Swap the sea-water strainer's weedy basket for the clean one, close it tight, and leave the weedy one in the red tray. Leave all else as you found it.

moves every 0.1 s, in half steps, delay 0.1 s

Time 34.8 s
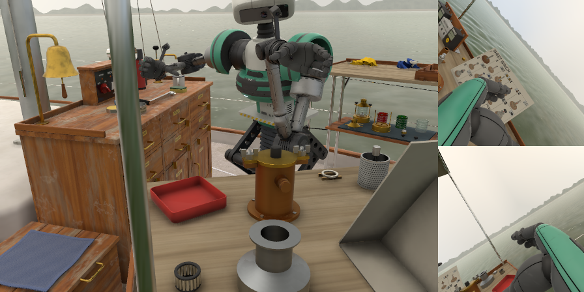C521 R453547567563508423432457440096t515488623i521606624m504606625r487607622l472604602e462562698 L548528460470508405405500530096t515512623i521394624m504394625r487393622l472396602e559606525

hold
Lm500502500
Li498500500m500519499r500511501l500502501
Li496500500m500544485r500542494l502524507
Li495500500m502555462r502563467l506554496
Lm502541456r503551448l507561468
Li498500500m502518469l505539455
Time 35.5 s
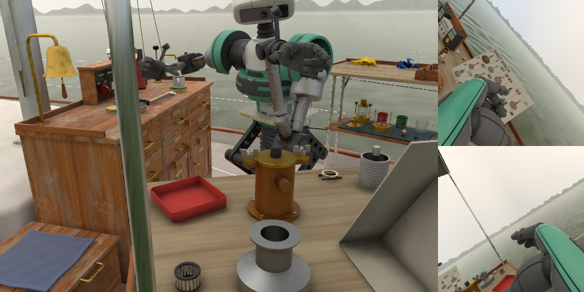C521 R453547567563508423432457440096t515488623i521606624m504606625r487607622l472604602e462562698 L548528460470508405405500530076t515512623i517395624m505447599r488449603l476437606e559606525

Ll501511465
Lm500501494l500499484
Lm500500495r500499495l500499494
Rm500498500 Ll501500497
Ri498500500m500481499r500489501l500498501
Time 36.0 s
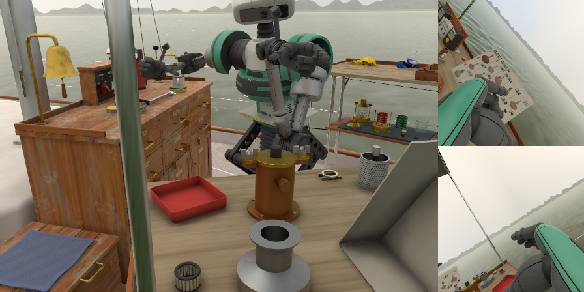C521 R453547567563508423432457440096t515488623i521606624m504606625r487607622l472604602e462562698 L548528460470508405405500530072t515512623i516395624m506457575r490460568l478461561e559606525

Ri496500500m500456485r500458494l502476507
Ri495500500m502445462r502437467l506446496
Rm502459456r503449447l507439468
Ri498500500m502482469r502477457l505461455
Rl501489465
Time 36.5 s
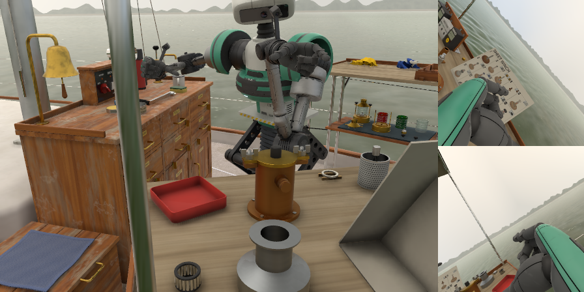C521 R453547567563508423432457440072t515488623i516604624m506545585r490540580l478541587e462562698 L548528460470508405405500530072t515512623i516395624m506457574r490460566l479461560e559606525

Rm500499494r500500496l500501484
Ri500499500m500500495r500501495
R485496499499506502500t500506501i500494501l501500497 L479496499501508496500t500494501i500505501e507496488
R461492497498516506500t500511501i500489501 L448492496502518490500t500489501i500511501e501490479
R443490494498524510500t500512501i500485501r500500499 L423488496502528484500t500488501i500511501e490486481
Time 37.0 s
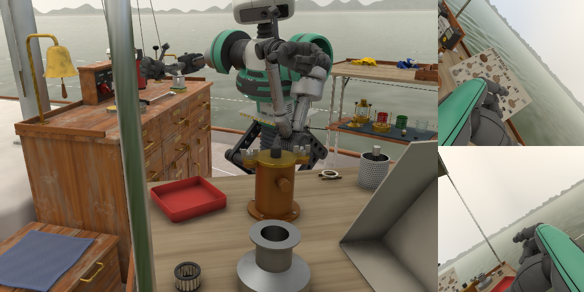C521 R451547566560508421431456443066t515491624i516601625m506544574r490541567l479539561e462562698 L544527459467509406406502534066t515509624i516398625m506457574r490460566l479461560e560606524

R434492493498528512500t500513500i500486500 L412488496502532482500t500487500i500512500e481486487
R432490495500528511500t500513500i500487500 L408486501500532481500t500487500i500513500
R432492495500528511500t500513500i500488500 L409486505499532480500t500487500i500513500
R432494495503528510500t500513500i500489500 L411488511499534480500t500487500i500513500
R431496496505528510500t500511500i500495500 L412488513499534480500t500498500i500502500e487484483
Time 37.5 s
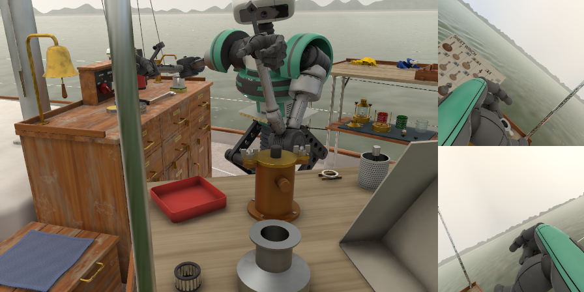C521 R432544564538513408424448461035t515511624i516579625m506544574r490540566l479539560e461566695 L520525460444518419420517558036t515489624i516419625m506457574r490460566l479461560e555602520

R433496497507528511500t500503500i500496500 L415488518497532480500t501487499i501512499m500500499r500500498l500499498e494480475
R433498497507528509500t500502500 L417490519497532480500t500501500i500502500m500500501r500500499l500500499e490480480
R433500497510526508500t500499500i500499500 L417490523495532479500t499497500i499504500m500500501e483482488
R433504497514526507500t501512498i501488498m500500499r500500498l500501498 L418490528495532479500t500493499i500508499m501500500e480482491
R435508498516524508500t500502500i499499500m500500501r500500499l500500499 L420494533495530479500t502475494i503524494m500500497r500500498l500499498e482484491
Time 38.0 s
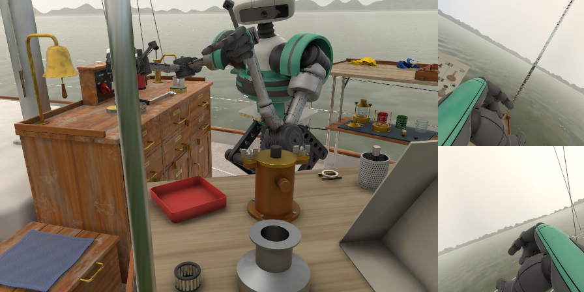C521 R413545563514522403421444476025t515518624i516574625m506543574r490540566l479539560e458566691 L497523465428528437445531577025t515482624i515427625m506457575r490460565l479461559e551597516

R439508497519522507500t500510498i500491498m500500499r500500499l500500499 L424494534493530478500t500497500i500503500m500500499r500500501l500500501
R444510495521520506500t499496501i499505501m500500501r500500501l500500501 L425496537493530478500t499507502i498490502m500500501l500500501
R446512496523518506500 L427496538493530478500m500500502
R453514494526514505500 L430500541491530478500t500507501
R460514492528510506500 L433500544490530480500i500498500
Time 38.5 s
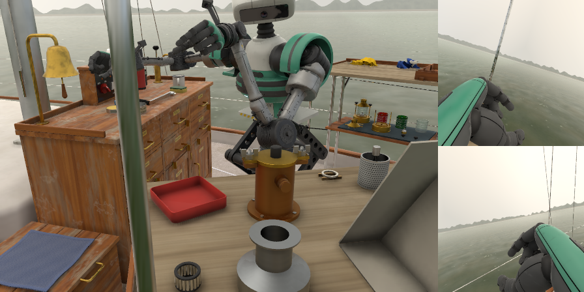C521 R397548561495540408420443480021t515522624i515572625m506543574r490540566l478539560e452557687 L476522475420541456475544586021t515478625i515428626m506457574r490460566l479461559e545592514

R467514490528506504500i500501500 L437502545490530480500e488482491
R474516489530504505500 L439504546490530480500
R481514487530500505500 L441506545489530477500
R488514485530496505500 L443508547489528477500
R495510485528492504500 L446508549488528479500
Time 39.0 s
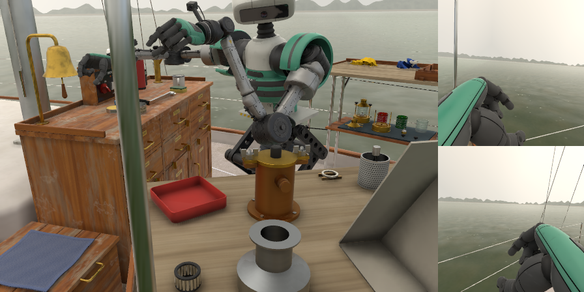C521 R389553559490562422422446468023t515520625i515573625m506543575r490540566l478539560e447549682 L459524488420554473508554584023t515480625i515427625m506457574r490460566l479461559e541587513

R500508487528488504500 L450510550488528479500e493476485
R505506487526486505500 L455514548488528479500e496474482
R507504486526486505500 L460514547488528479500e495474483
R512504485526484505500 L459516549488528479500e492474487
R513500488523482506500 L462518548487528478500
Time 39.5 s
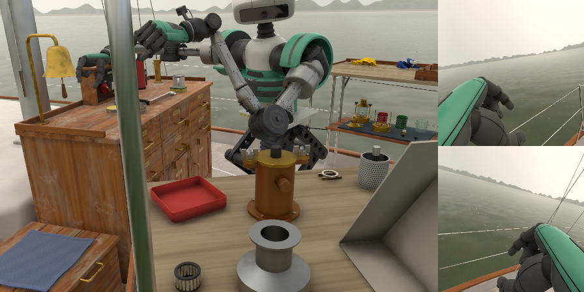C521 R390556555494579438429453447023t515520625i515573625m506543575r490540566l478539560e444545675 L446528501428568486540557572023t515480625i515427625m506457574r490460566l479461559e538581510

R515500488521482506500e492482480 L464520547487528478500
R517498489521480506500 L469520546489528477500
R520496490521480507500 L471522545489528477500
R520494490521478507500 L474522544487528478500e489478496
R520492492519478507500 L477524541487528478500e497470484
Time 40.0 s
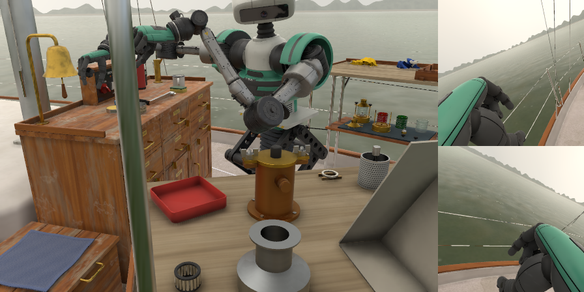C521 R395557553498589455443462427023t515520625i515573625m506543575r490540566l478539560e442541670 L437535513441581495568553552023t515480625i515427625m506457574r490460566l479461559e534575509

R522492493517478506500 L482526538488528479500e497470484
R524490494517476506500 L485526535491528478500
R523488495517476506500 L486526533489528477500
R522486497514476507500 L489526530489528477500
R524486498514474507500 L492526529491528478500e489476500
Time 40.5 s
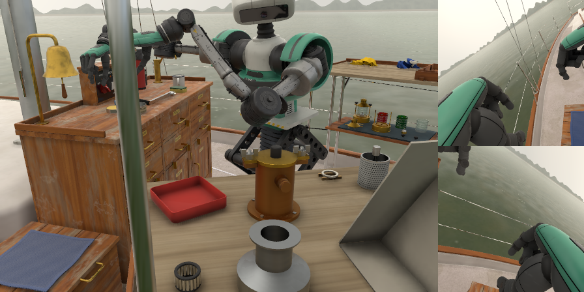C521 R400555552501595469462472412023t515520625i515573625m506543575r490540566l478539560e440539664 L433542523458591499588540526023t515480625i515427625m506457574r490460566l479461559e532568508

R524486498514474507500 L495524526491528478500e495468492
R524484498514474507500 L497522520491528478500e495466492
R524486498512474507500 L500522513494528476500
R524484498512474509500 L502518511495528477500e491474501
R519486500509482505500 L504512508497522484500e496478499
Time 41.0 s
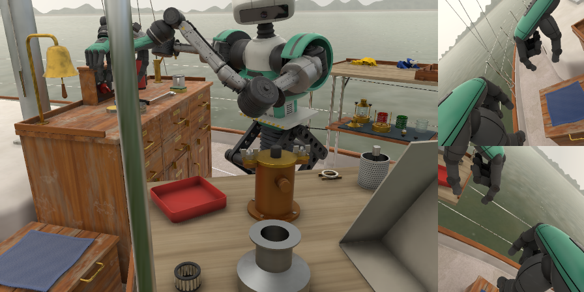C521 R407551552500598481487481403023t515520625i515573625m506543575r490540566l478539560e439536658 L433549529479598500598521500023t515480625i515427625m506457574r490460566l479461559e529561507

R510492502504492501500
L503500499501502498500
R500500500500500500500
hold
R500500500 B501500503
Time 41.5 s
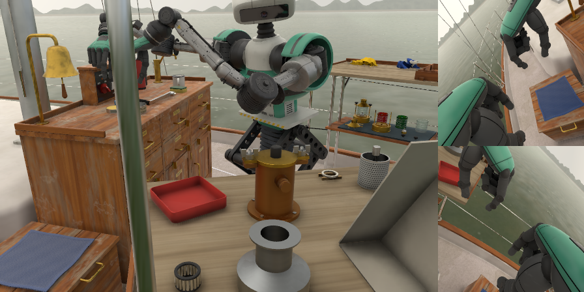C521 R408550553499599484493484402023t515520625i515573625m506543575r490540566l478539560e439535656 L434550529484599501598516493023t515480625i515427625m506457574r490460566l479461559e529558507

B502502510
B503504521
B505506532
B507507542
B509509551
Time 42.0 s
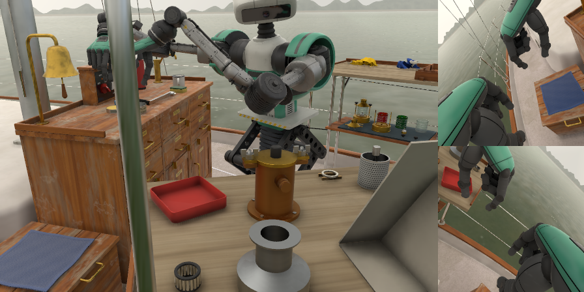C521 R413550540500599484500484401023t515520625i515573625m506543575r490540566l478539560e437535648 L440550519484599500599516500023t515480625i515427625m506457574r490460566l479461559e534558504

B510510560
B511512567
B511513572
B512514577
L502498501 B513514580
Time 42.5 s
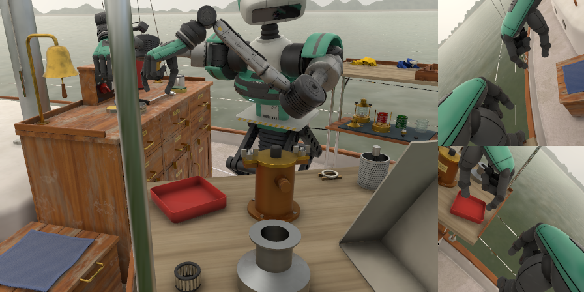C521 R433550500504599484523484404023t515520625i515573625m506543575r490540566l478539560e431535613 L464550485485599496596516523023t515480625i515427625m506457574r490460566l479461559e558558494

B513515582
B513515582
B513514580
B512514577
B511513573
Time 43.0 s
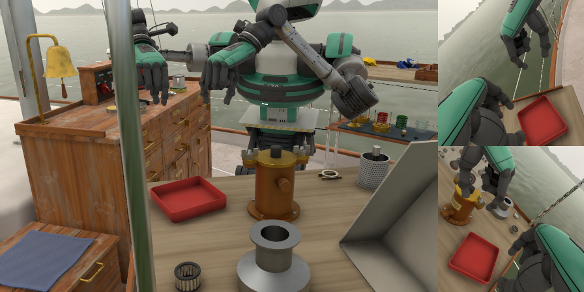C521 R471550458508599486551484415023t515520625i515573625m506543575r490540566l478539560e436535566 L505550453486599492585516551023t515480625i515427625m506457574r490460566l479461559e593558490

B511512568
B510510561
B509509553
B507508544
B506506534
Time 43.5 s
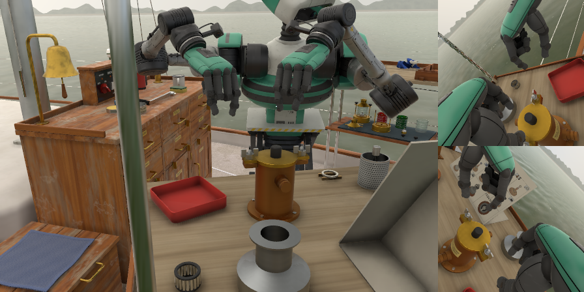C521 R508550435511599488568484429023t515520625i515573625m506543575r490540566l478539560e450535530 L542550438488599489571516568023t515480625i515427625m506457574r490460566l479461559e620558494

B504504523
B502502513
hold
hold
hold
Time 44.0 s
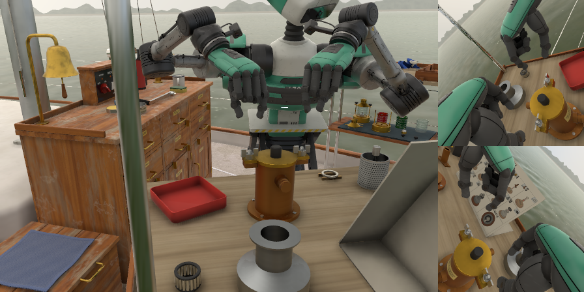C521 R518550431512599489573484433023t515520625i515573625m506543575r490540566l478539560e456535520 L552550436489599488567516573023t515480625i515427625m506457574r490460566l479461559e629558497

hold
hold
R495532496 L500532513
R486564493500502500500 L499566527
R482578491 L497582533500502500500
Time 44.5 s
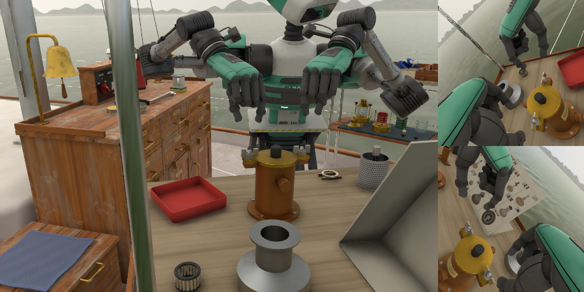C521 R517555430512599489573484433023t515520625i515573625m506543575r490540566l478539560e455536520 L552554438489599488567516573023t515480625i515427625m506457574r490460566l479461559e629560497

R486568493 L497574531
R491556495 L498562523
R496544499 L500548513
R499532502 L501534504
R501522503 L500526500
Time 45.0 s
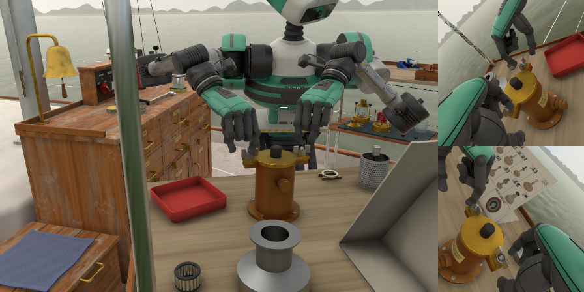C521 R514570429512599489572484432023t515520625i515573625m506543575r490540566l478539560e453543522 L551571444489599488567516572023t515480625i515427625m506457574r490460566l479461559e635572502

R506512506e497496503 L493514495
R513504511 L485504488
R516498514 L484498486
R514498515 L486498486
R508500518 L491498484
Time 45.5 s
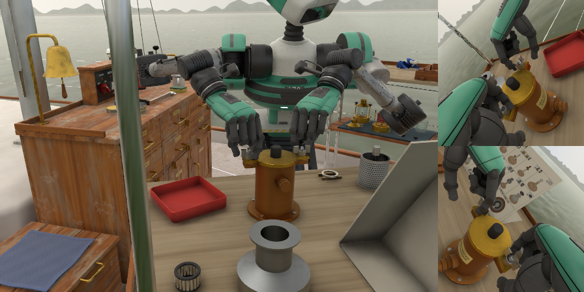C521 R517572431512599489572484433023t515520625i515573625m506543575r490540566l478539560e452543523 L548574441489599488568516572023t515480625i515427625m506457574r490460566l479461559e633573502

R505500517 L495498483
R502500518502500501500 L500500483500500500500
R500500517 L504500484
R496498516i500496500 L505500485i499497500
R493498512 L509500486
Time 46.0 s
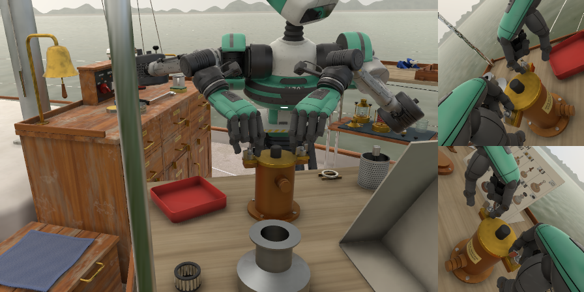C521 R518572435511599489572484432024t515520625i515576626m506543575r490540566l478539560e450543525 L548574437489599489568516572022t515480625i516428625m506457574r490460566l479461559e631572501

R491500512i500494499 L511498487
R490500509i501494499 L512498490
R489500507i501493499 L513498494
R490498505i501494499 L512500496i499499500
hold
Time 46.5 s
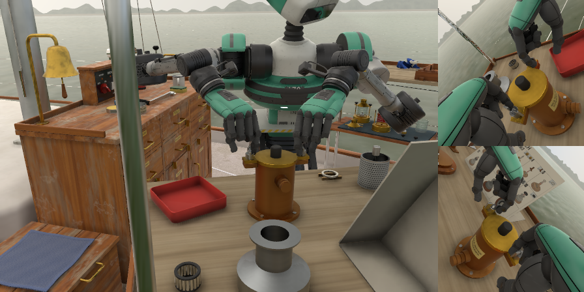C521 R515573438511599489572484432024t515520625i515575625m506543574r490540566l478539560e448543528 L550574435489599488568516572024t515480625i515425625m506457574r490460566l479461559e631571501

Ri500494499 Li499501500
Li499502500
hold
R499500502 Li499503500
hold
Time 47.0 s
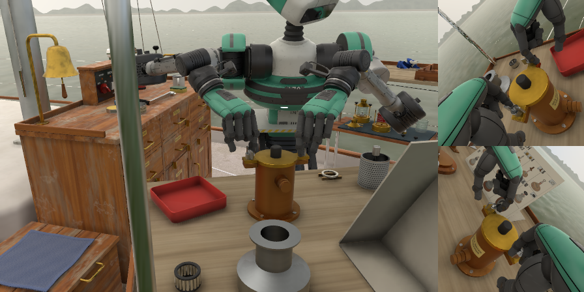C521 R515572438511599489572485432022t515520625i515572625m506543574r490540566l478539560e448543528 L550574435489599488568516572024t515480625i515424626m506457574r490460566l479461559e632571501

R496500501i500497500 L504498499i500503500
R489498500 L511498498i500504500
R482498498i500498500 L521498501
R475498493 L527498508i500504499
R474498484 L528498516
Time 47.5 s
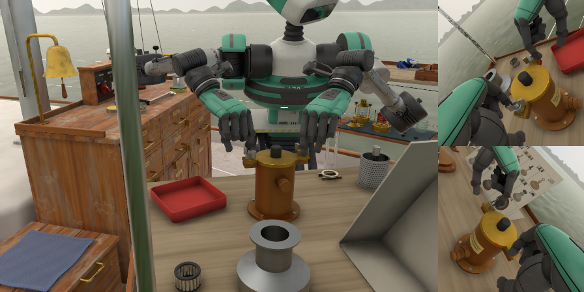C521 R512572437511599489572485432022t515520625i516572625m506543574r490540566l478539560e448543529 L553574435489599488568516572024t515480625i515425626m506457574r490460566l479461559e633572501

R481498476 L521498525i500505499
R491500471i499500500 L508500531i500505499
R503500469 L493500531
R515502471i498503501 L482500527i501504499
R525502477i498504501 L472500520i501504500
